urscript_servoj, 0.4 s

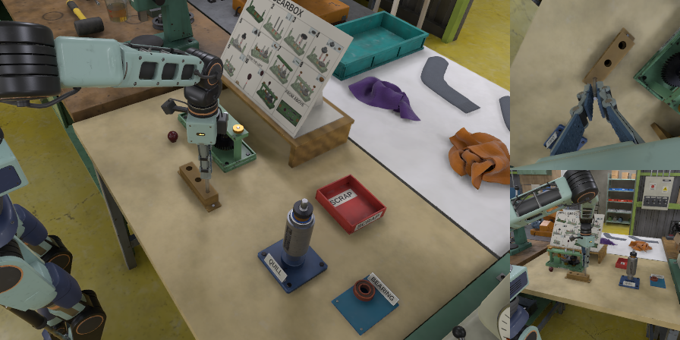R joints -104 -63 -114 105 -67 62 59, 451 -247 118, 0 0 -100, 67 74 0, 9. Torso joints 442. Base. Camera 65 -837 826, 48 52 -71, 76 -64 5
servoj([-1.8120, -1.1008, -1.9835, 1.8268, -1.1671, 1.0903, 1.0348])
rq_move(239)
set_torso([0.442])
set_base([0.000, 0.000, 0.0000])

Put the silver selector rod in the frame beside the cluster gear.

servoj([-1.8059, -1.0887, -1.9706, 1.8273, -1.1532, 1.1008, 1.0287])
rq_move(254)
